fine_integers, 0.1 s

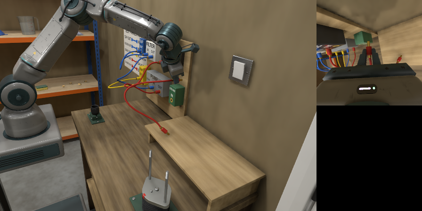R 624 -206 306, 45 37 -81, -15 -87 -48, 15. Camera 127 -888 582, 47 77 -43, 86 -51 5
62447,-20597,30607,-26036,3556,-5657,1513

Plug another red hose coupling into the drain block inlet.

61192,-18828,25884,-25918,3049,-5754,0
